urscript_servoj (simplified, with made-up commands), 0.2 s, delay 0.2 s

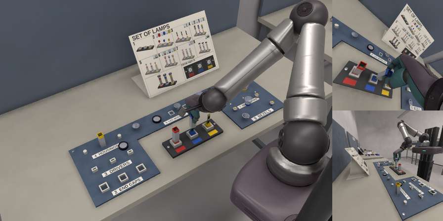R joints 53 58 62 131 -129 60 113, 469 -27 111, 4 -7 -100, 95 -31 6, 5, tips 16 34 124, 16 63 125, 6 45 63, -10 43 56, -22 41 51. Torso joints 807. Camera -89 574 962, 55 -46 -70, -67 -75 -3
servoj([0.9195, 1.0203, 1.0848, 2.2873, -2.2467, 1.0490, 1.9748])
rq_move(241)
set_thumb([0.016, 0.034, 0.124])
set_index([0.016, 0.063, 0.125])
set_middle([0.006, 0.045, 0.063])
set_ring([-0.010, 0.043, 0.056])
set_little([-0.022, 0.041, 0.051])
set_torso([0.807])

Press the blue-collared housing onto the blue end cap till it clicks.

servoj([0.8869, 1.0845, 1.0271, 2.2748, -2.3263, 1.0764, 2.0161])
rq_move(255)
set_thumb([0.020, 0.059, 0.114])
set_index([0.020, 0.038, 0.115])
set_ring([-0.010, 0.043, 0.055])
set_little([-0.021, 0.041, 0.051])
